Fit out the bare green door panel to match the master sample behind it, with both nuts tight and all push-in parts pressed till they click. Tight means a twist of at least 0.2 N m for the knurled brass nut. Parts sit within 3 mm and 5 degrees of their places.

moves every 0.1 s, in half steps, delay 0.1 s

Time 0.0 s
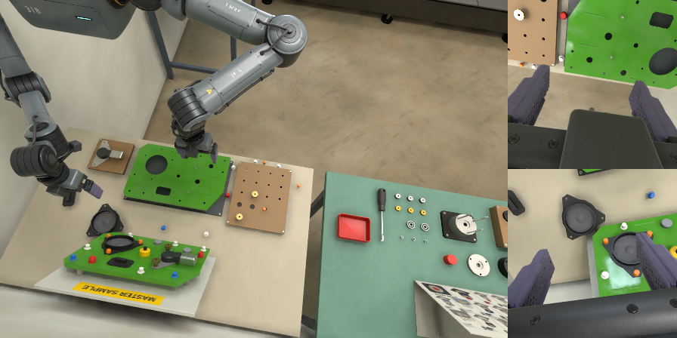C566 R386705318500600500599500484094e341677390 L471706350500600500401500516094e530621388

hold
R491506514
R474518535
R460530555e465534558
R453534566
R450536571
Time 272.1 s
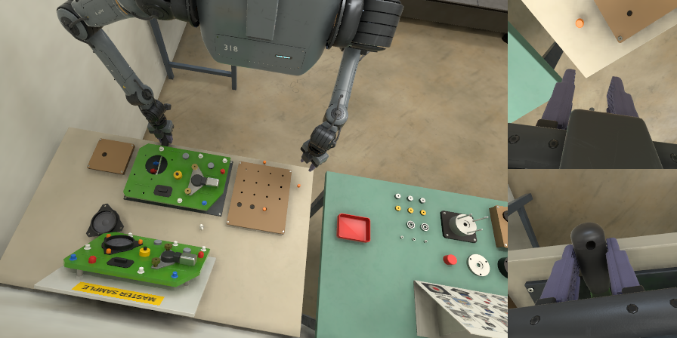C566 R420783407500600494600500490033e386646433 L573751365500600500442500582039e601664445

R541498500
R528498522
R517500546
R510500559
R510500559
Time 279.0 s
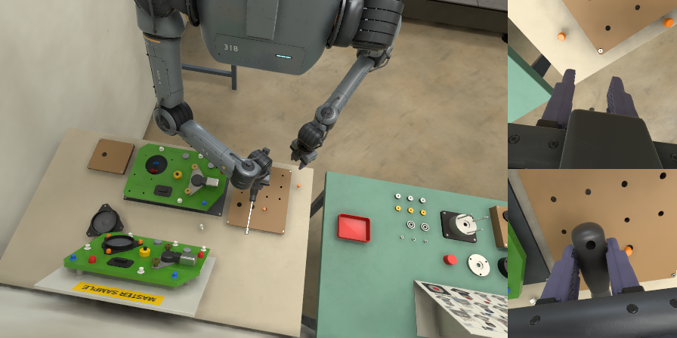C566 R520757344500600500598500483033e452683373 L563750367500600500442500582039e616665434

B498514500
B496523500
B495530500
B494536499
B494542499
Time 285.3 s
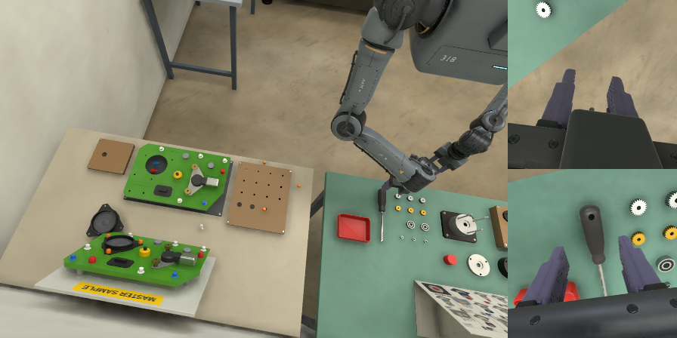C566 R661761343500600500598500483058e591683373 L704751365500600500443500582039e757665432

R511470496498498498500e497478454
R506472499498500498500e479442395
R490476498502502502500e483444408
R487482501e495468456
Re501488486
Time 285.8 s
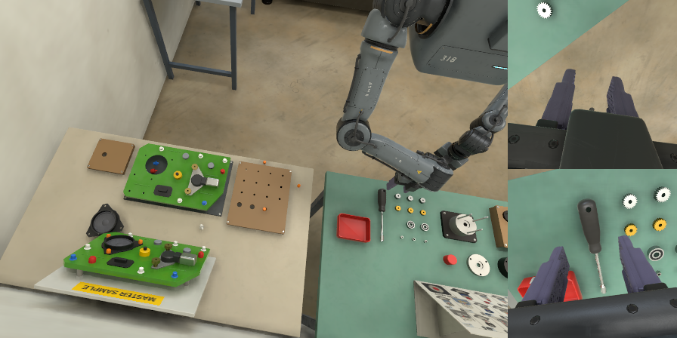C566 R661752342500600499598500483058e590674357 L703750365500600500443500582039e757665432

R500498500
hold
hold
hold
R502500502
R509498506503498497500
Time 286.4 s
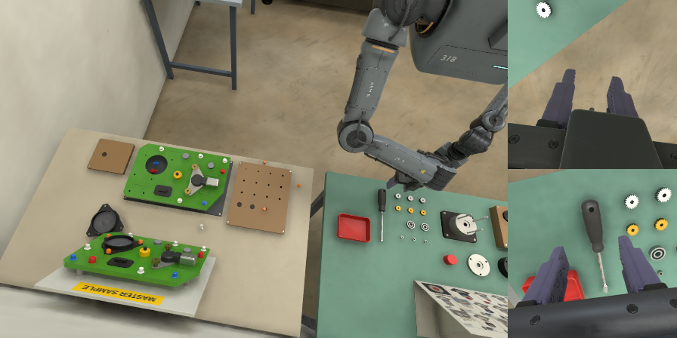C566 R661752343500600500598500483058e590674357 L704750365500600500443500582039e757665432

R516496512506496493500e499512516
R521492515506496489500e497520526
R524490520507496485500e495522532
R529488518508494481500e494522538
R529488518508494479500e492524545
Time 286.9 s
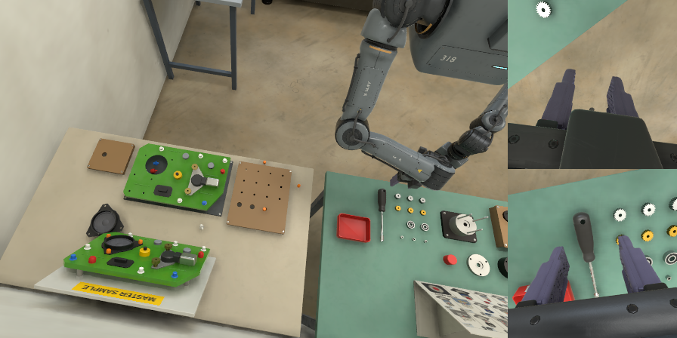C566 R666750346508600505599492485058e589677362 L704751365500600500443500582039e757665432

R527486518509496477500e493526552
R521484515507496475500e491528560
R514486509505496475500e490528567
R505488505503498474500e491526574
R491492502501500476500e489524581
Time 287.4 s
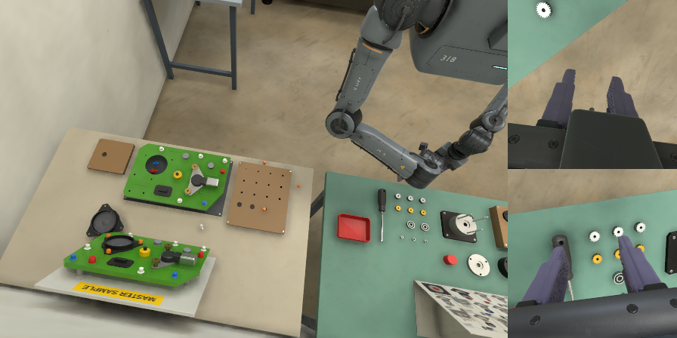C566 R672746350530595513595472489058e587684377 L704751365500600500443500582039e757665432

R475496501497500477500e487520589
R459504500494500478500e486514595
R440512502493502484500e486510597
R425518507490504488500e487504601
R407524513487504493500e486496605
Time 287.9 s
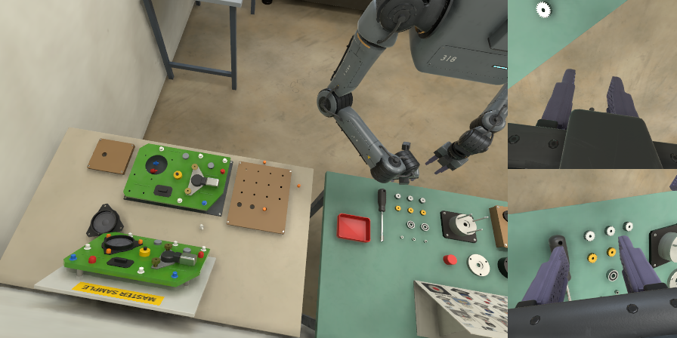C566 R661746351550586510587451490058e583689407 L704751365500600500443500582039e757665432

R391530522486502499500e484488605
R377532531487500505500e484480603
R366532543486498509500e487474601
R358530554487496514500e485468599
R354522563488494518500e484462593
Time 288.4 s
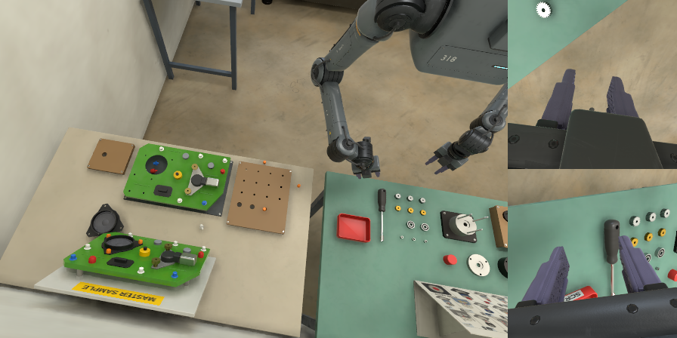C566 R628755359548588498588452496058e579683435 L704751365500600500443500582039e757665432

R350514570491492523500e486456587
R353508575493490525500e487454581
R357500578494486527500e486452575
R365490578497484526500e488450567
R374482573499482524500e490452557
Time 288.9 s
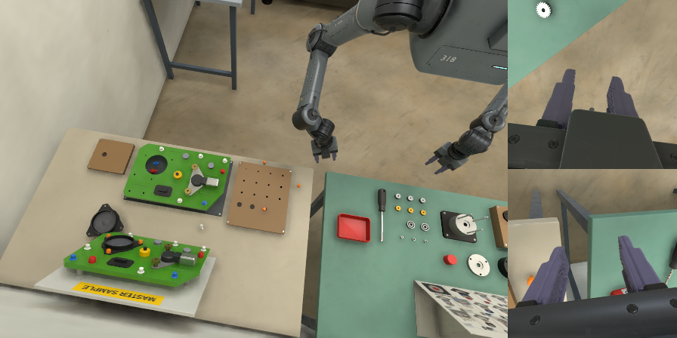C566 R590757378530595495595471507058e575673453 L704751365500600500443500582039e757665432

R383478569499482524500e489452551
R399474562501482523500e490454545
R413472555502484521500e490458537
R425474543503486517500e492466529
R439476536503488515500e493472521
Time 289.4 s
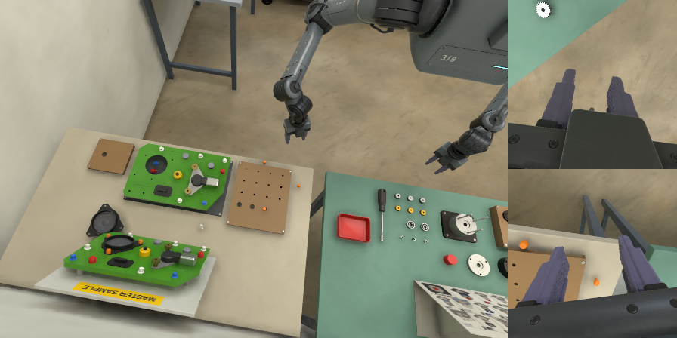C566 R560750396509600498597492524058e572660467 L704751365500600500443500582039e757665432

R453480527502490511500e496476518
R470486518503494507500e498486512
R483494511501496504500
R495498503
hold
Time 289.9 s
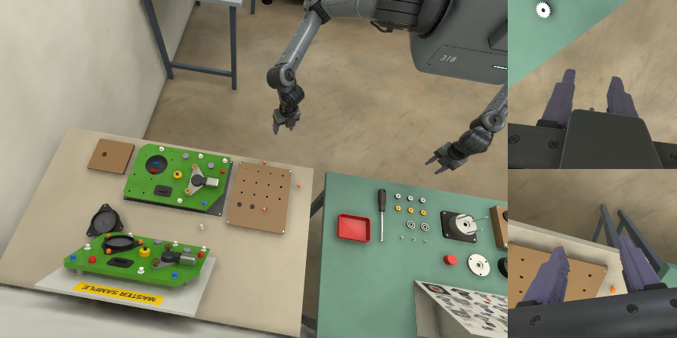C566 R548746403500600500595500532058e571654471 L704750365500600500443500582039e757665432

hold
hold
B500498500
B501494500
B502490500
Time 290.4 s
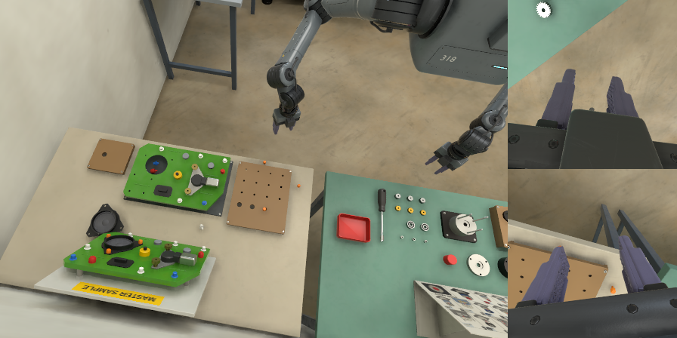C566 R548746403500600500595500532058e571654471 L703750365500600500443500582039e757665432

B504485500
B505479500
B505474501
B506469501
B507465500
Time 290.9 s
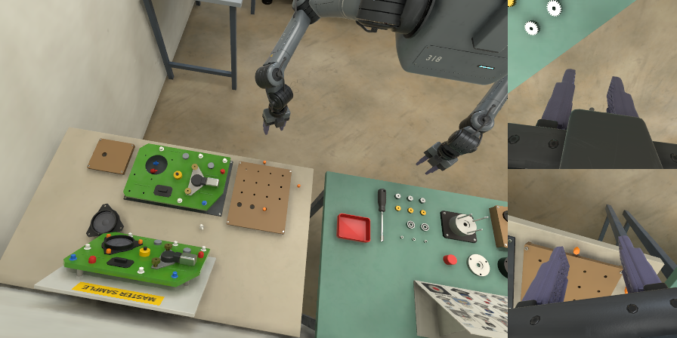C566 R536745402500600500595500532058e561654470 L692750365500600500443500582039e747665432

B508461500
B509456501
B510452501
B511449501
B512446501
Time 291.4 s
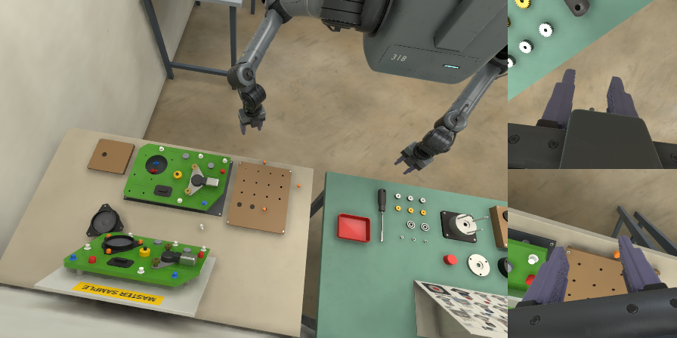C566 R509745401500600500595500532058e531654469 L664750364500600500442500582039e718665431

B512442501
B513439500
B513437500
B514434501
B514433501
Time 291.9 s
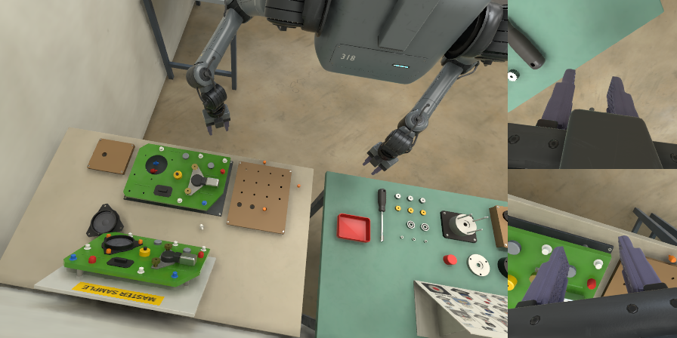C566 R478746400500600500595500532058e504654468 L633750363500600500442500582039e690665430

B515431501
B515430501
B515430501
B515430501
B515429501
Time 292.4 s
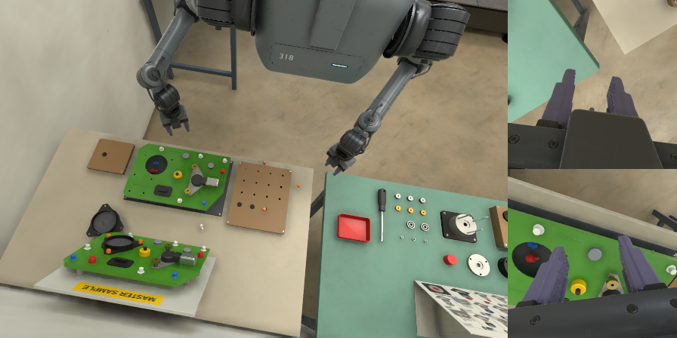C566 R438745398500600500594500533058e464654466 L593750361500600500442500581039e650665429

B515429501
B514430501
B514432501
B514434501
B514435501
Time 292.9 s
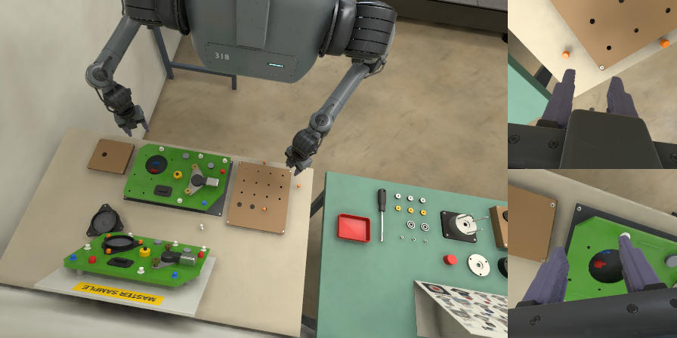C566 R394745395500600500594500533058e416654464 L550750360500600500442500581039e603665427

B513437501
B513439501
B512442501
B511446501
B511450500
